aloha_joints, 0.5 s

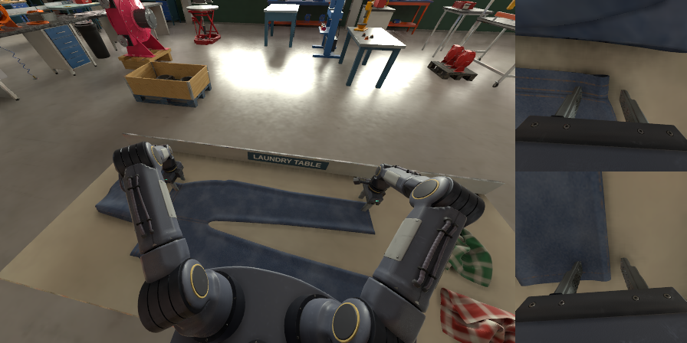R joints 21 61 -1 58 -22 55 -100, 588 -407 839, -1 0 -100, 100 -1 -1, 62. L joints 30 57 -15 58 -4 54 55, 517 541 840, 0 0 -100, 100 0 0, 61. Torso joints 571. Base. Head 11 49. Camera 51 16 1582, 64 13 -75, 20 -98 0
[0.522, 0.993, -0.259, 1.005, -0.070, 0.944, 0.959, 0.55, 0.374, 1.057, -0.022, 1.019, -0.377, 0.967, -1.748, 0.56, 0.571, 0.000, 0.000, 0.000, 0.200, 0.851]

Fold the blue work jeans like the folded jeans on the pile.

[0.526, 1.007, -0.259, 1.000, -0.069, 0.936, 0.958, 0.49, 0.376, 1.072, -0.023, 1.012, -0.378, 0.960, -1.746, 0.49, 0.571, 0.000, 0.000, 0.000, 0.200, 0.851]
